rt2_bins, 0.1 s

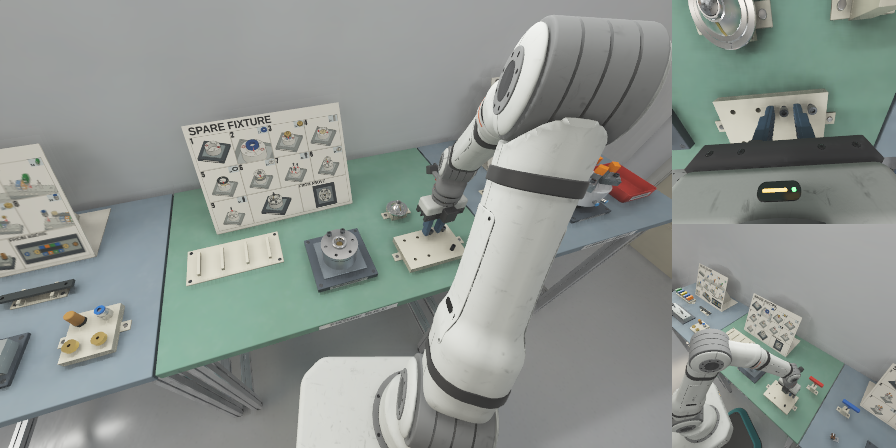R 495 -120 888, -1 0 -100, 29 -96 0, 26. Camera 1 150 1489, 65 0 -76, 0 -100 0

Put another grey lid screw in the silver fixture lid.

0 128 128 128 128 128 128 240
